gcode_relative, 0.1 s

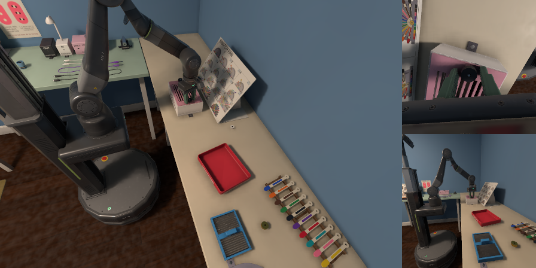R 519 -35 95, 0 0 -100, -94 -33 0, 37. Base. Camera 255 -737 749, 28 56 -78, 93 -37 7

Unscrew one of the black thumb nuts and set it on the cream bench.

G91 G1 X0.0 Y0.0 Z0.0 A0.0 B0.0 C-12.1 S37.0
